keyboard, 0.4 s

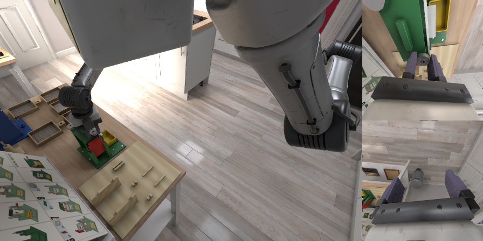R 476 407 518, -2 100 7, 91 4 -41, 94. L -344 559 472, 0 100 0, 84 0 54, 27. Base. Camera 721, 2 72 69, 100 -3 0

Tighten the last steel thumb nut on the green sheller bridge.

L> d1 e16 x27
